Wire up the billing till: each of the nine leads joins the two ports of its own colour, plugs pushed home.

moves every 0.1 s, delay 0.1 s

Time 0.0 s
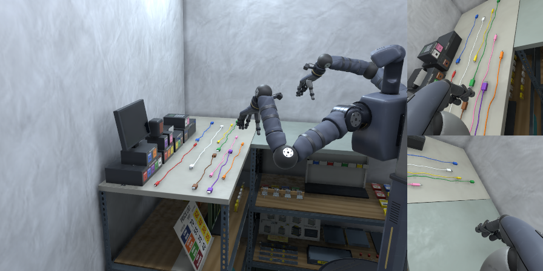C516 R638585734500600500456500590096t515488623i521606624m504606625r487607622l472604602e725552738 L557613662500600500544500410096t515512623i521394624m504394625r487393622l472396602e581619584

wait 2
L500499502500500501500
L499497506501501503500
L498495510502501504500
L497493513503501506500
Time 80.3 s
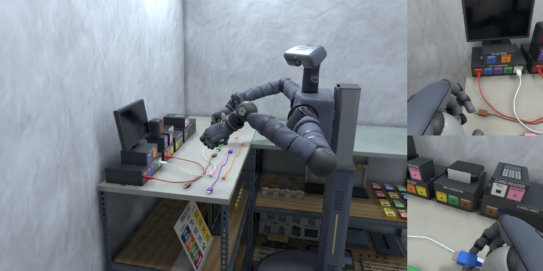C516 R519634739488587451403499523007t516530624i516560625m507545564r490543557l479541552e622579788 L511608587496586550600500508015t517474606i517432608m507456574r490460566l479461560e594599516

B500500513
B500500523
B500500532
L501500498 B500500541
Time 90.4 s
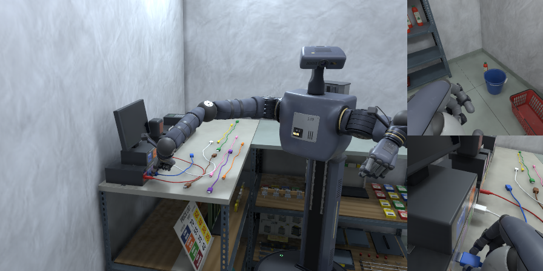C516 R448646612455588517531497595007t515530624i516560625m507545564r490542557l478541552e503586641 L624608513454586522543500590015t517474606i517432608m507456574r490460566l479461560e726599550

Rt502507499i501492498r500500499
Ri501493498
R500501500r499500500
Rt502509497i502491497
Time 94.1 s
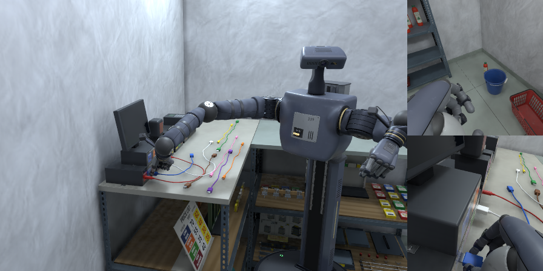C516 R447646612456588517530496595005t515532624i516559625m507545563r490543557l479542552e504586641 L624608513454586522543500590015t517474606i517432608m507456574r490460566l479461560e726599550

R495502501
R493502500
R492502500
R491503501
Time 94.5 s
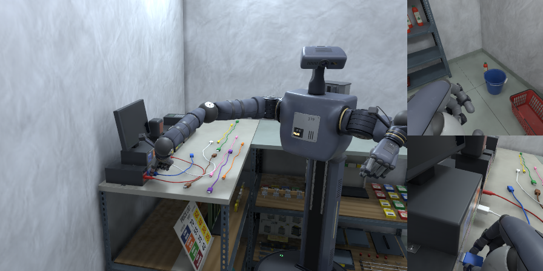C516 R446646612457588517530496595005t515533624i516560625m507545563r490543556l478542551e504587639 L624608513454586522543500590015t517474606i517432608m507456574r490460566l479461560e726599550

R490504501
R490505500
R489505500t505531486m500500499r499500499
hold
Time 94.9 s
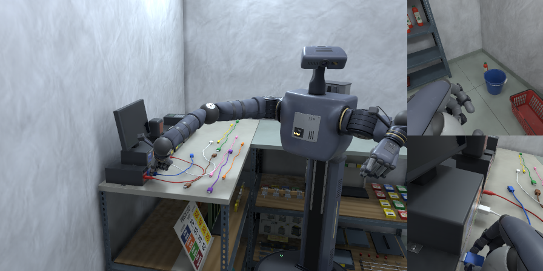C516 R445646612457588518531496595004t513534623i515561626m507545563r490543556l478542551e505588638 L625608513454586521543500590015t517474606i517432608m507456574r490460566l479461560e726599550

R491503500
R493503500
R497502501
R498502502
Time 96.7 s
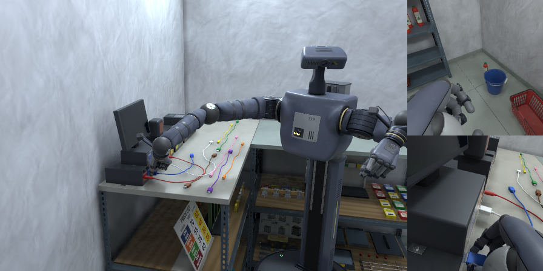C516 R444646612457589517530496595003t510536623i515562626m507545562r489543556l478542551e505588638 L624608513454586522543500590015t517474606i517432608m507456574r490460566l479461560e727599550

R495504502
R498503500
hold
R497503500
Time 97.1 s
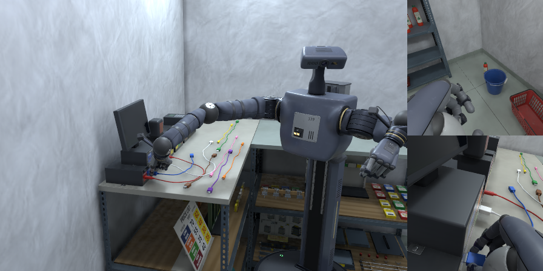C516 R445646612456588517530496595003t511535623i515562626m507545562r489543556l478542551e504588639 L624608513454586522543500590015t517474606i517432608m507456574r490460566l479461560e726599550

hold
hold
R496502499
R495502498
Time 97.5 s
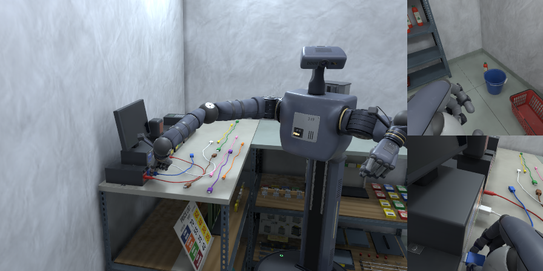C516 R445646612456588517530496595003t511535623i515562626m507545562r489543556l478542551e505588639 L624608513454586522543500590015t517474606i517432608m507456574r490460566l479461560e726599550

R493503499
R491504499
R489503499
R489502499
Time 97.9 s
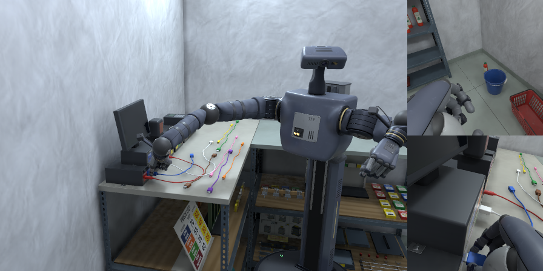C516 R444646612457588518531496595003t510536622i515563626m507545562r489543556l478542551e505589637 L624608513454586521543500590015t517474606i517432608m507456574r490460566l479461560e726599550

R490502500
R491502501
R492503502
R492504502
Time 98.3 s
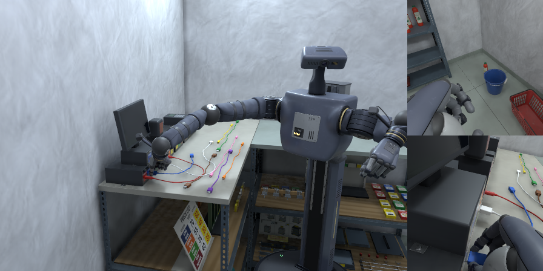C516 R444646612457589518531496595002t509537622i515564626m507545562r489543556l478542551e506589637 L625608513454586521543500590015t517474606i517432608m507456574r490460566l479461560e727599550

R495504501
R497504500
R497504499
hold
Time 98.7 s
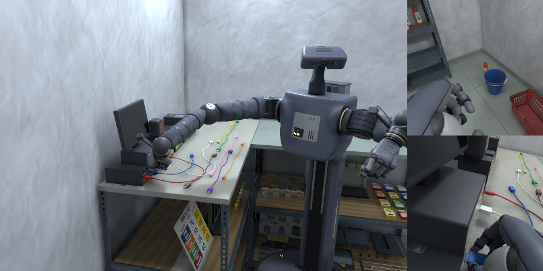C516 R444646612457588518531496595002t510537622i515564626m507545562r489543556l478542551e505588638 L624608513454586521543500590015t517474606i517432608m507456574r490460566l479461560e726599550

hold
R499501500500500500500t507527488
hold
hold
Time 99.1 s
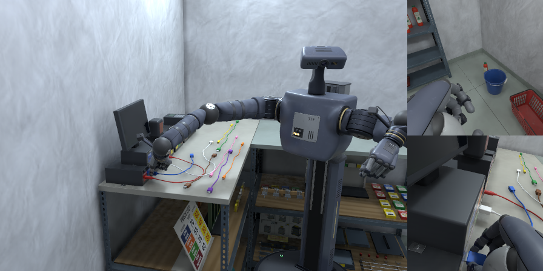C516 R444646612456588518531496595003t511537622i515563626m507545562r489543556l478542551e505588638 L624608513454586522543500590015t517474606i517432608m507456574r490460566l479461560e726599550

hold
hold
R499501500500500500500
hold
hold
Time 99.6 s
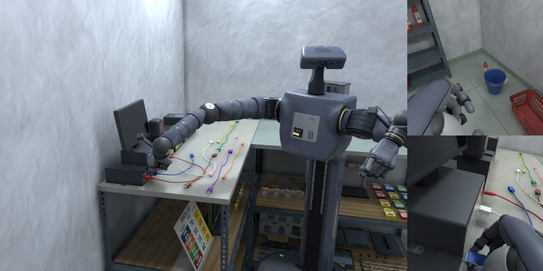C516 R444646612457588518531496595003t510536623i515563626m507545562r489543556l478542551e505588638 L624608513454586522543500590015t517474606i517432608m507456574r490460566l479461560e726599550

hold
Rt506522491i505472488
Rt502508498i502490498
Rt500499500i500501500
Rt500498500i499502500
Rt501497500i499502499
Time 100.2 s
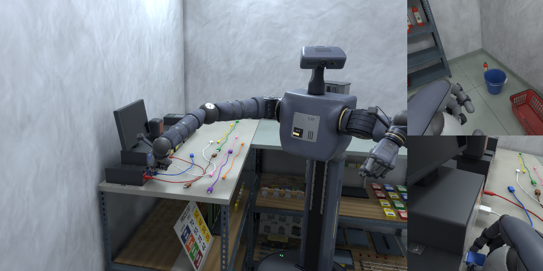C516 R444646612457588518531496595005t510535623i516565627m507545562r489543556l478542551e505588638 L624608513454586522543500590015t517474606i517432608m507456574r490460566l479461560e726599550

R500500500t500496500i499503499
Rt502494501i499503499m500499505r500498504l500498504
Rt504495501i500501499m500499506r500499504l500499503
R501500500t504496501m499501507r500498507l501498506
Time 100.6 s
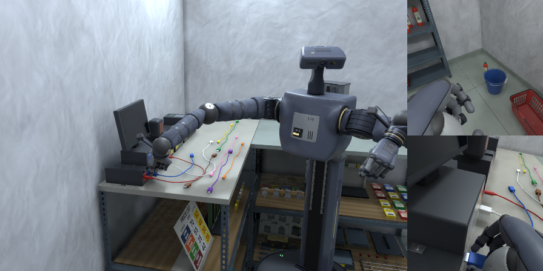C516 R444646612457588518531496595010t510531623i515568626m507544563r490542556l478541551e505588638 L624608513454586522543500590015t517474606i517432608m507456574r490460566l479461560e726599550

R507502500499500502500t503498501i500498500m499500506
R514504500498501503500i500499500m500500505r500500504l500500503
R519504499498502503500m500499504r500500502l500500502
R521503496498502502500i500499500m500500502r500500502
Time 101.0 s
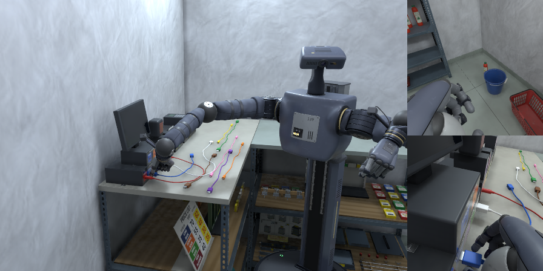C516 R447647612454587517531498595014t514527624i515568626m506544571r490540563l478539557e503586642 L624608513454586522543500590015t517474606i517432608m507456574r490460566l479461560e726599550

R514501497499501501500m500500502
Rr500500502l501500501
Rl501500501
hold
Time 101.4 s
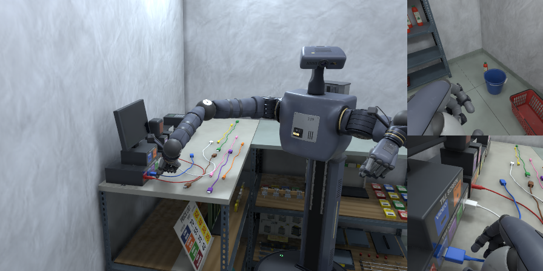C516 R453648610453587516533500594013t514527624i515567626m506543574r490540565l478539559e502585644 L624608513454586522543500590015t517474606i517432608m507456574r490460566l479461560e726599550

hold
hold
Rt501505500i501494500
hold
Rt500505500i500494500
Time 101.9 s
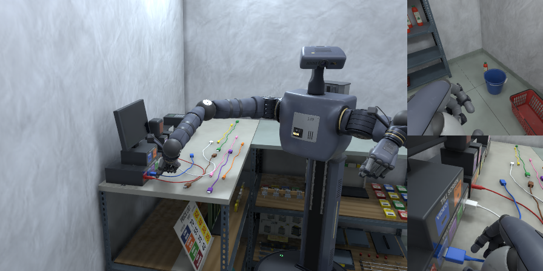C516 R453648610453587516533500594010t515529624i515565626m507543574r490541566l479539559e502585644 L624608513454586522543500590015t517474606i517432608m507456574r490460566l479461560e726599550

Rt500504500i500494500
Rt500504500i500494500
Rt500504500i501494500
Rt500505500i501494500
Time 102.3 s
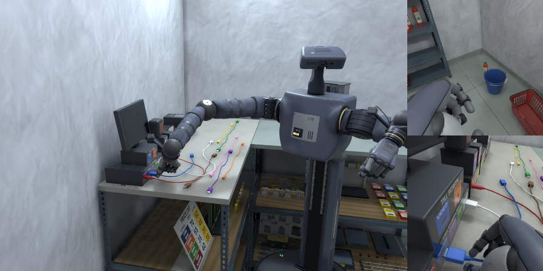C516 R453648611453587516533500594001t515534624i516557626m507544574r490541566l479539559e502585644 L624608513454586522543500590015t517474606i517432608m507456574r490460566l479461560e726599550

Rt500505500i501494499
Rt500505500i501494499
Rt500504499i501493498
Rt501508497i502489496m500500498r500500498l500500499
